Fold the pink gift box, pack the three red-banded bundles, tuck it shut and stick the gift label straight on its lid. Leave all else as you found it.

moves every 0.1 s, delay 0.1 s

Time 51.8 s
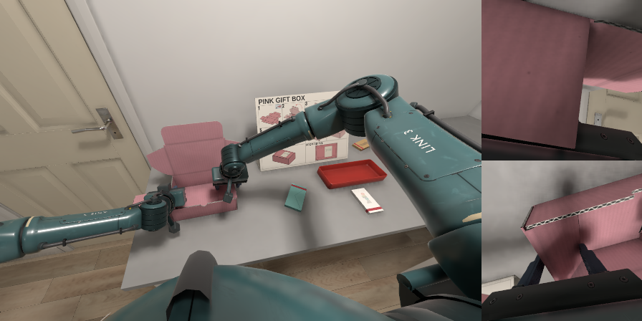C543 R488628354489590543402497481065e556536323 L438625350484557581402500481002e389563270 E489543

R502505506512502499500e495508500
Re497502500
R501501502
hold
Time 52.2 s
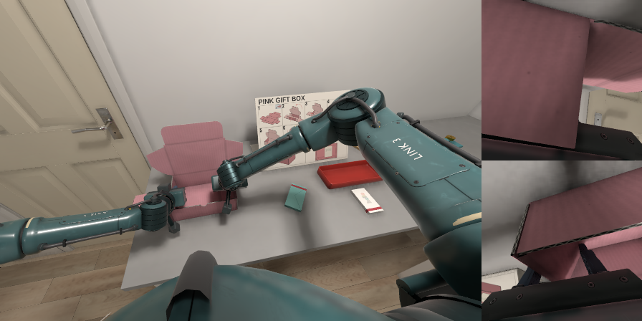C543 R488629355490585552402499482065e555538323 L438625350484557581402500481002e388564269 E489543

R501501502500500500460
R503502502500500500460
R505503502500500499460
R506503501500500499460
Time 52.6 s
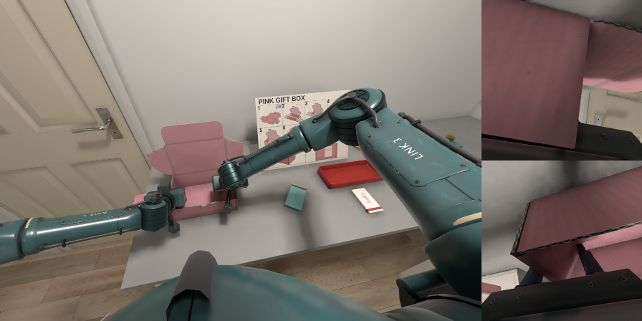C543 R489629355490585552402499482049e556538323 L439625350485557581402500481002e388564269 E489543

R506503501500500500460
R506503501500500500464
R508504503e509508499
R507505503e509511499
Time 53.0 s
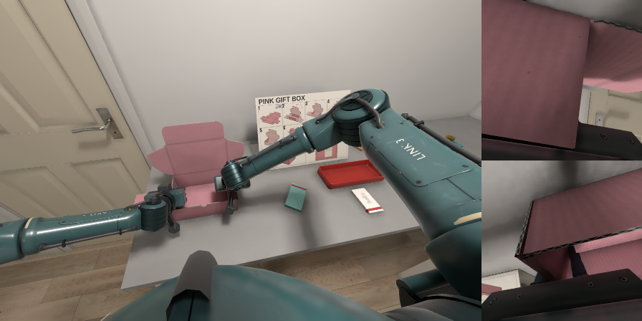C543 R490630355488584552402498481020e559539323 L439625350486557581402501482002e389564269 E489543

R505506501e505510499
hold
R503507500
hold
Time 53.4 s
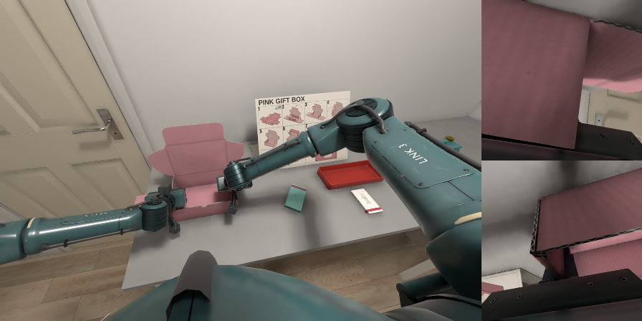C543 R491631356489584553402499481009e560542323 L439626350485557581402500482002e389564270 E489543

hold
hold
R502514500500502500510
R502519500499502500504
R501518501
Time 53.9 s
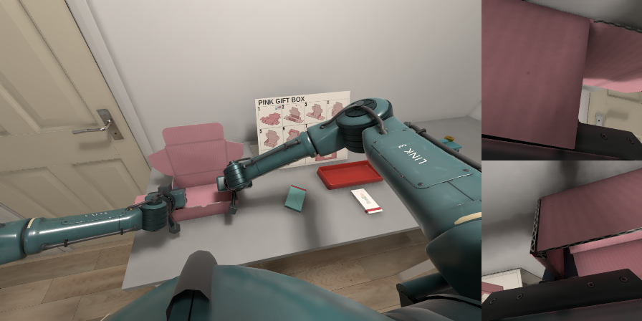C543 R492633356490585552402499481017e560544322 L439626350485557581402500482002e389564270 E489543

R502515502
R502515502
R502514502502501499500
R502514502
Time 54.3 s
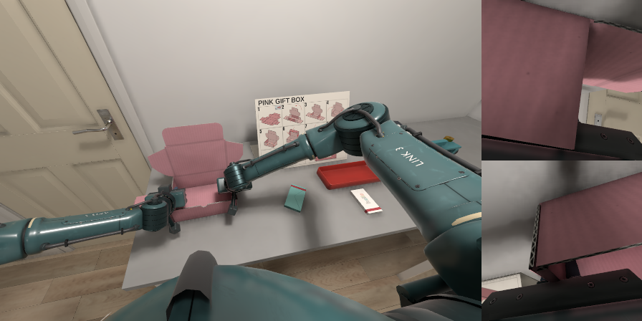C543 R491634356490586550402499482013e560544323 L438626350485558580402500481002e389564270 E489543

hold
hold
R502507502503500500487 L499502501505500501514
R502502502 L499501501
R502501503 L499500501
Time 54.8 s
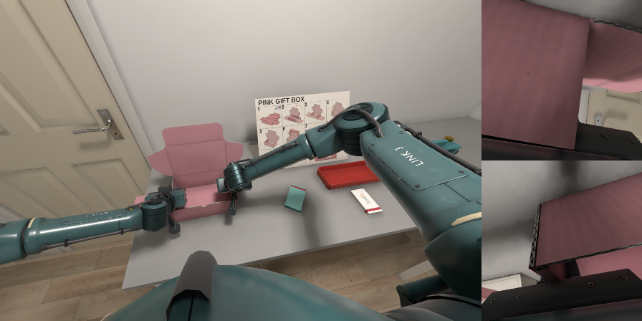C543 R492633355490586550402499481010e560544322 L439626350485557581402500481006e389564269 E489543

R502501503503502500500 L500499500
L500497500
L500491500
L500472501e493485501
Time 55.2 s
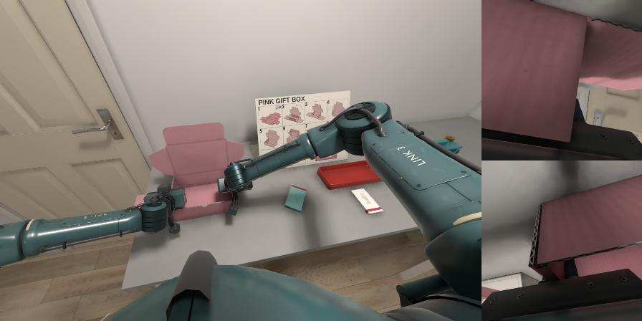C543 R492633355490586551402500482009e561544322 L438624349484555582402500481016e388564268 E489543

Re497500500 L497458500499501499500e487474499
R499502501502500502500 L483470494490504492500
R499502501501500503500 L469490488482506485500
R499502501501500504500 L465502486480507483500
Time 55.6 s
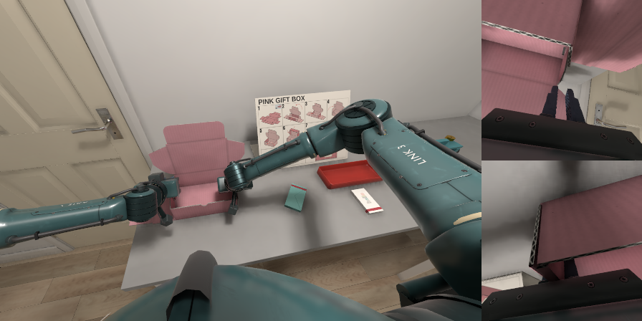C543 R492632356489585551402498482009e561543322 L431611347495566575402509485016e379551262 E489543

R499502501501500505500 L469504488482507485500
R500502501501500505500 L471505488483506486500
R500502501500500505500 L472505488484505486500
R500502501500500505500 L473505489484505486500e494493487
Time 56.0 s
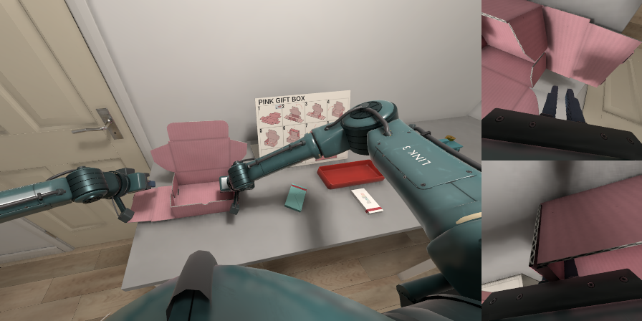C543 R492632356485585550402493482009e564543322 L420613342514580558404525489016e372542251 E489543

R499502501501500505500 L474504489484505487500e496503489
R499502501501500505500 L472504487483506486500e498511492
R499502501501500505500 L465505484479508483500e502517500
R499502501500500505500 L462507482477509480500
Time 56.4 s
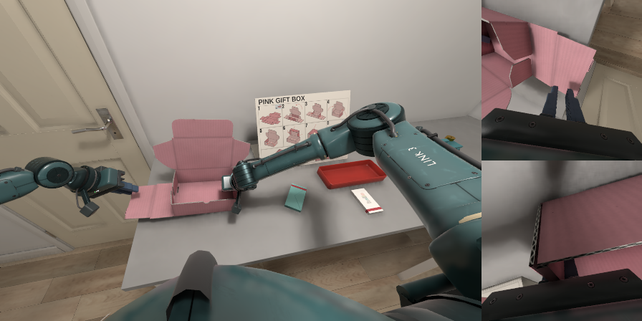C543 R493632356479585549402486483009e567544321 L407614337535586536410542488016e371546248 E489543

R499502501501500504500 L472517486482508483500
L485528492488505488500
L507534498494502495500
L521528503
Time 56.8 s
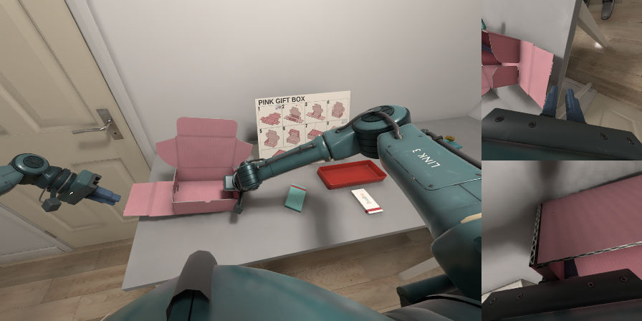C543 R493633356476584549403483483009e569545321 L398623331557582512420558485016e376554255 E489543

L519509504
R499502501501500500500 L510490503
R499502501501500498500 L507480502500500500500
R499502500502500497500 L508478501
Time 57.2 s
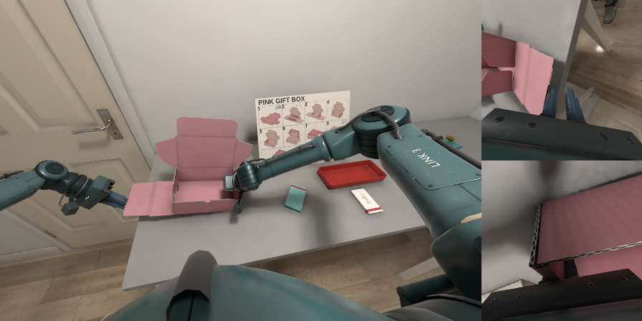C543 R493633356477584548403484483009e568545321 L405625333556582511420557485016e376554256 E489543

R498502500503500495500 L511480502500500499500
R498502500503500494500 L515483503500500498500e498492501
R498502500503500494500 L518487504500500496500e500494503
R498502500503499494500 L520488504501500495500
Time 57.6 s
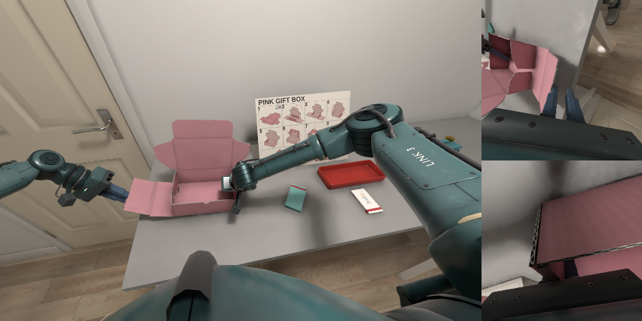C543 R493632356484585550402492483009e564543322 L410616334558581511421559485016e375550256 E489543

R498502500502499494500 L522490505501500495500
R498503500502499495500 L520492504501500496500
L513495503
hold
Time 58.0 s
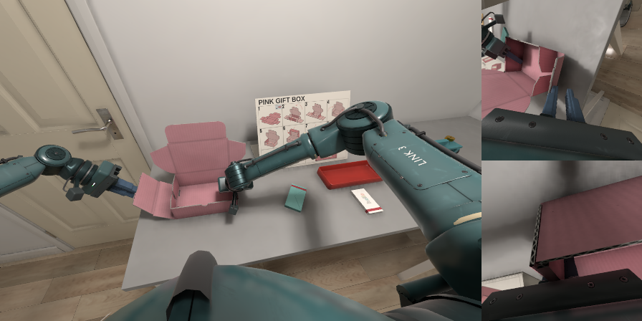C543 R493633356491586551401500483009e560543322 L418612335563577512425564486016e376551257 E489543

hold
L501501501500500499540
L504501501500500498540
L508502502501500497540
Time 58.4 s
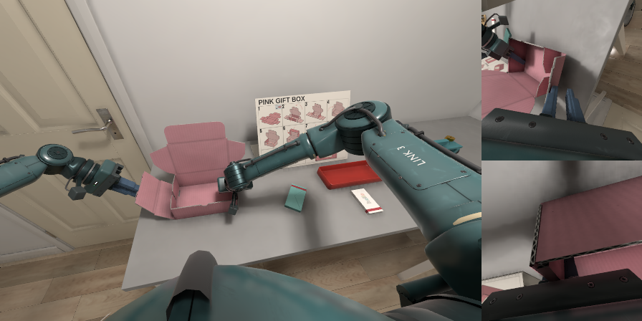C543 R493633356491586551401500483009e560543322 L419612335564576512425565486025e376551257 E489543

L512506502501500496535
L515511503
L518511504500499498500
L522510504500500498500
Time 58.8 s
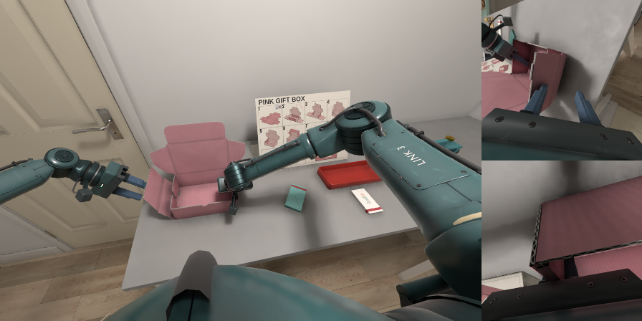C543 R493633356491586551402500483009e560543322 L424615336567573513428568487061e378554258 E489543

L525506504501500497500
L526503505501500496500e505503507
Re498500500 L526501505
L526501506
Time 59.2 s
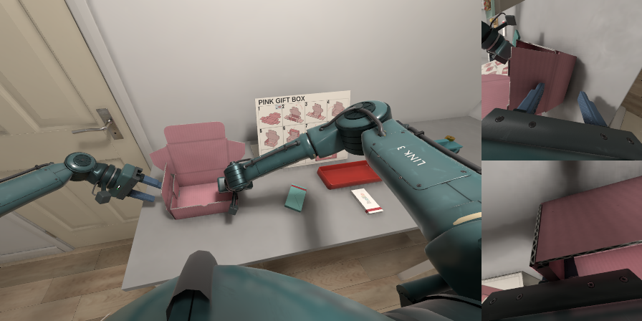C543 R492632356491586551402500482009e560543322 L434616338571569514432572487065e380555262 E489543

L524501505500500503500
L521502504499500506500
R497502500 L517504503497501511500
L510505502497500516500
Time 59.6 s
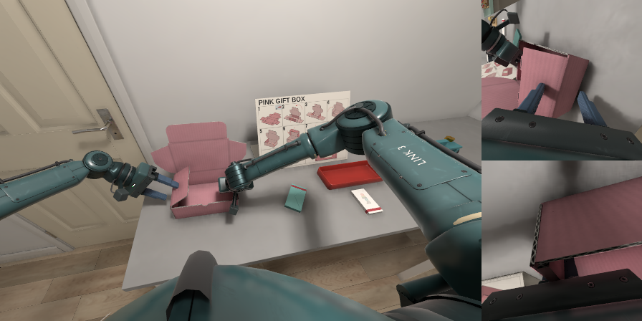C543 R493633356491586551402500483009e560543322 L443618340566574513428568486065e383554267 E489543

L505505501499500519500
L502506501501500520500
L501507502503499520500
L501507503505499519500
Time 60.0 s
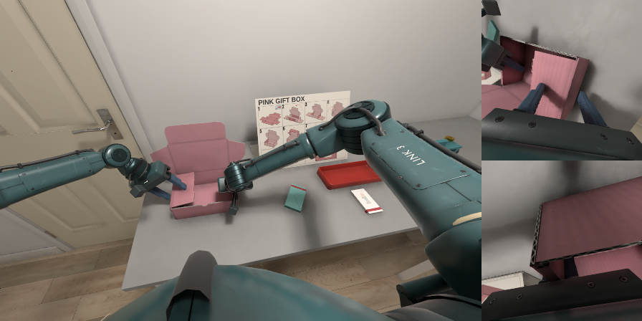C543 R493633356491586551402500482009e560543322 L446620341541590514411543485065e386547273 E489543

L501508504507498518500
L500509505508497518500e511485513
L498510505509497518500
L497510505510497517500
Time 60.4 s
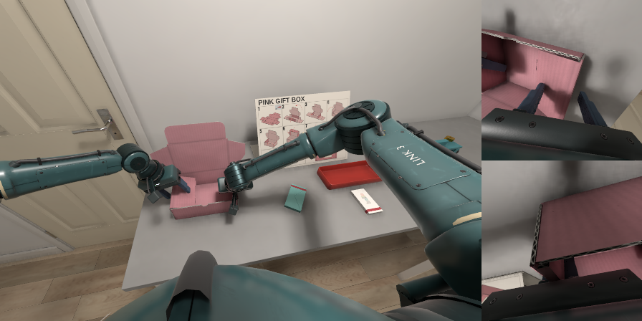C543 R493633356491586551402500482009e560543322 L446623342519595524404522486065e390541278 E489543

L495511505512496515500
L494511506514496514500
L493511506516496512500
L494509506516497508500
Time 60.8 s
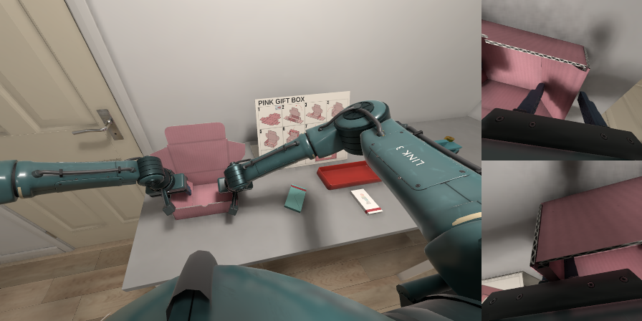C543 R493633356491586551402500482009e560543322 L444627344496591542402504483065e394543281 E489543

L496505504510498504500e500506500
hold
L499500502
hold
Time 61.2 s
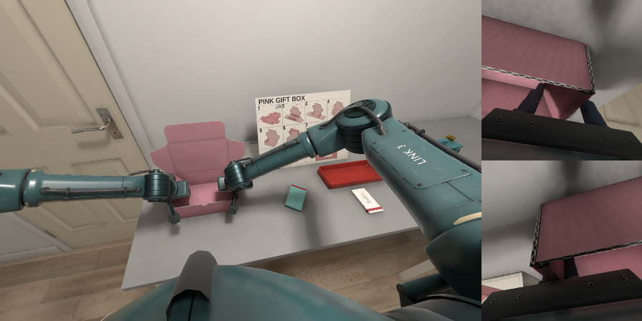C543 R492632356491586551402500482009e560542322 L443627345491585552402501481065e394543281 E489543

L499501501500500501460
L497502500500500501460
L495502500500500500460
L493503499500500500460
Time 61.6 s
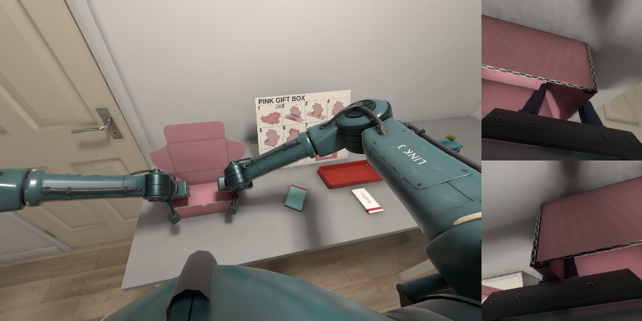C543 R492632356490585551402500482009e560542322 L443628346490585552402500481047e394544281 E489543

L493503499500500500460
L492503499500499501466
L490504499
L490506499
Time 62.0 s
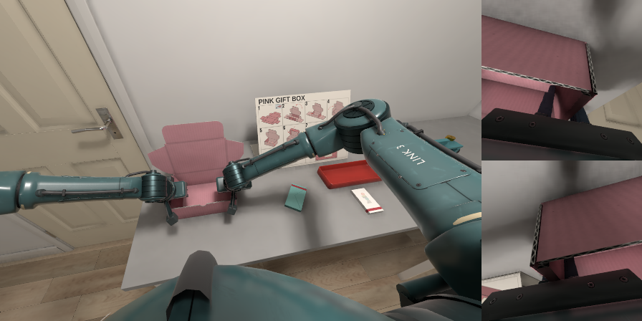C543 R491632355490586551402500482009e560543322 L442628345492584553402502482021e392544280 E489543

L492507499
L495508499
hold
hold
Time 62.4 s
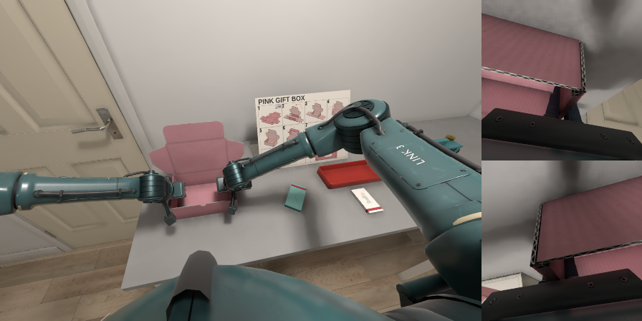C543 R492632355491586550402500483009e559543322 L440628345490584553402500481009e392544280 E489543

L495509499
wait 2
R501501502503500500510 L495515499499500500510
R501500502503500500505 L496520499500500500504
R501500503 L495522499500499500500
L498512501
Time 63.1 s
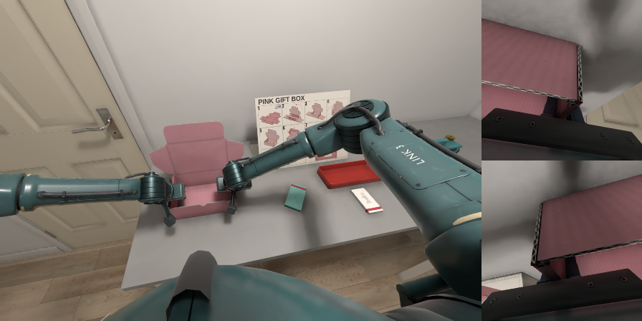C543 R492632356491586551401500483014e560543323 L440631345491585552402500482014e393546280 E489543

hold
R500503501
hold
hold
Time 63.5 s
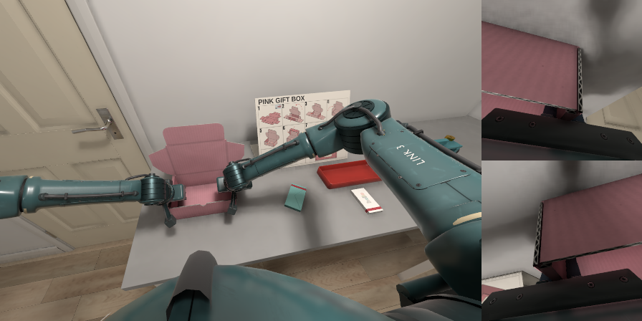C543 R492632356491585552402500483014e560543323 L440632345491585552402501482014e392546280 E489543

R501488501500500500540e505490500 L498503503501500501536
R502471502500501500540e507477501 L498493504501501501500
R501455502501501501540e509469500 L500477505e498486500
R503452498500501500540e514468498 L501462502e493477496
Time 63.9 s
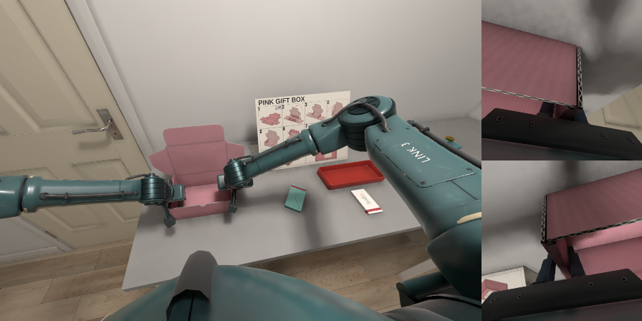C543 R493624356491585552401500484032e562535322 L439630345491585551401500483031e392543279 E489543

R515459497499500500540 L500451502e492471495
R530478494497500499535 L498454498
R543492494496500499500 L492464486497500500500
R550499492495500500500 L484477471493500499500
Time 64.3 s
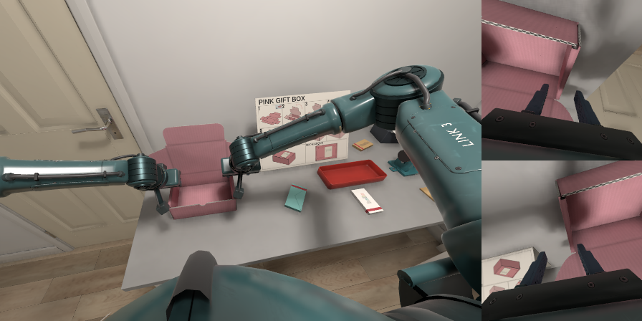C543 R502610354492586550401500484068e576527319 L439611345491585552401501483050e387532275 E489543

R553501491494499500500e548494482 L478487461491500498500e477485470
R552501491495499499500e548495478 L475491457490500498500
R552502491495500499500e549506474 L474493455489500499500
R552502491494500499500e548510470 L474493455488500499500
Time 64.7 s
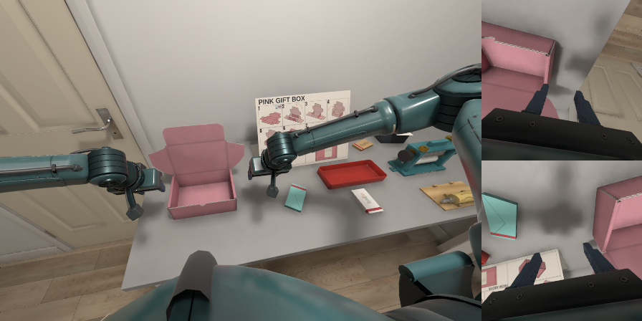C543 R528610351492590542401500483080e597526310 L428604326494592539401500483050e377527261 E489543

R553502492495499499500e547513465 L474492455489500498500
R552501492495499499500 L474492455489500498500
R553501492495500499500 L474492455489500498500
R552501492495500499500 L476493458489500499500
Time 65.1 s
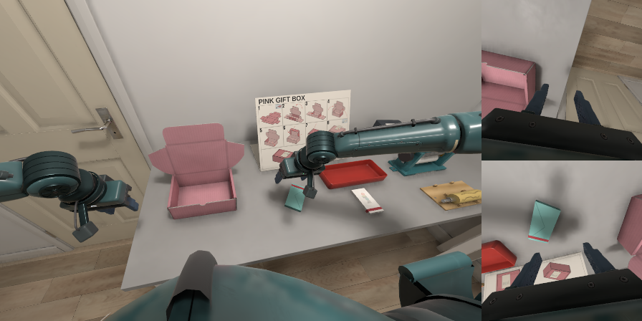C543 R551611347494593535402500482080e616530294 L417600307497597524401501483050e369527241 E489543

R552502492495500499500 L485496473493500499500
R553501493495499499500 L494499490
R552501493495499499500
R553501493495500499500
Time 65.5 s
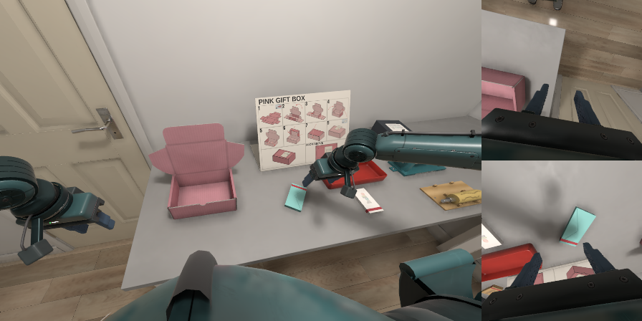C543 R571611344494596529402500482080e627534277 L413599300498598518401501483050e367529234 E489543

R552501493495500499500
R553501493495499499500
R553502493495499499500
R553501493495499499500
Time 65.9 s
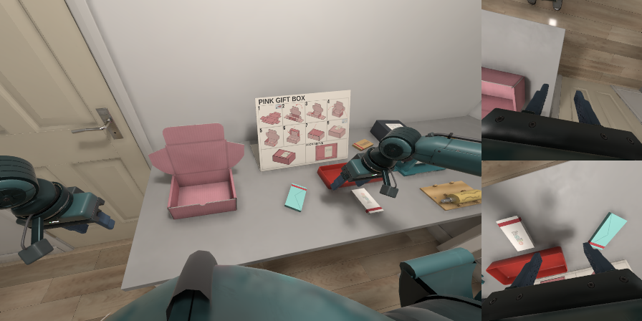C543 R594611341495598521402499481080e631538264 L413599300498598518401501483050e367529234 E489543

R553501492495499499500
R549501493496500499500
R531501496497500499500
R511500499
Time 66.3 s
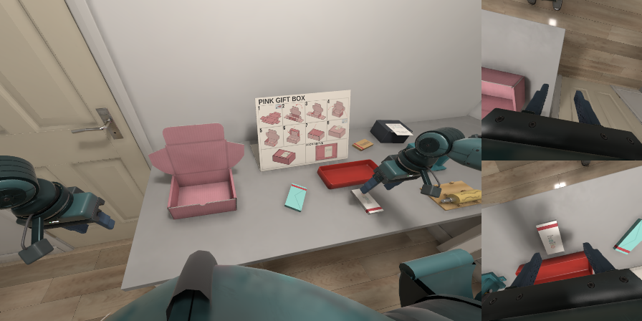C543 R616612337496599514402499481080e632539258 L413599300498598518401501483050e367529234 E489543

R500500500
hold
R501504501
R504522506
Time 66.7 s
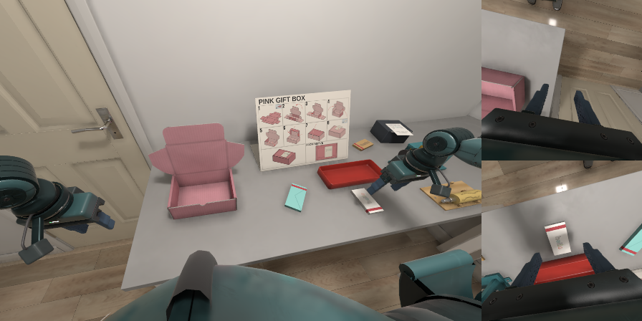C543 R616612337497599513402499481080e632539258 L413599300498598518401501483050e367529234 E489543

R507540510500501499500
R505544509
R502537506501501500500
R500529504
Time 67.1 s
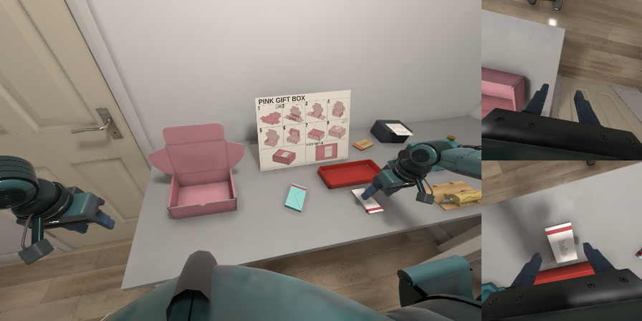C543 R618627340497599513402500481080e630538267 L413599300498598518401501483050e367529234 E489543

R500522503
R499513502
hold
hold
